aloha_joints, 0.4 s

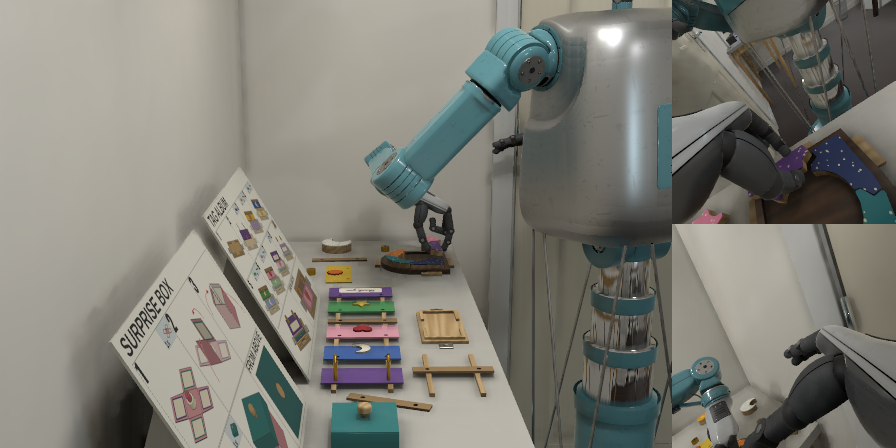R joints -12 12 -31 135 26 -35 44, 332 40 228, 11 93 -35, 97 -3 24, 96, tips 15 -12 123, 21 106 124, 4 106 125. L joints 25 38 -30 92 82 -100 -82, 329 241 43, -19 5 -98, 41 91 -3, 11, tips 16 -29 124, 16 -65 125, 7 -45 63. Torso joints 362. Base. Camera -1290 1220 552, 88 -40 -24, -42 -91 -2
[0.436, 0.670, -0.517, 1.607, 1.433, -1.750, -1.429, 0.11, 0.016, -0.029, 0.124, 0.016, -0.065, 0.125, 0.007, -0.045, 0.063, -0.203, 0.206, -0.534, 2.348, 0.458, -0.607, 0.760, 1.00, 0.015, -0.012, 0.123, 0.021, 0.106, 0.124, 0.004, 0.106, 0.125, 0.362, 0.000, 0.000, 0.000]

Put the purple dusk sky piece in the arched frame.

[0.431, 0.671, -0.528, 1.603, 1.424, -1.745, -1.482, 0.00, 0.017, -0.040, 0.121, 0.017, -0.054, 0.122, 0.007, -0.045, 0.063, -0.203, 0.207, -0.534, 2.348, 0.458, -0.606, 0.761, 1.00, 0.015, -0.012, 0.123, 0.021, 0.106, 0.124, 0.004, 0.106, 0.125, 0.362, 0.000, 0.000, 0.000]
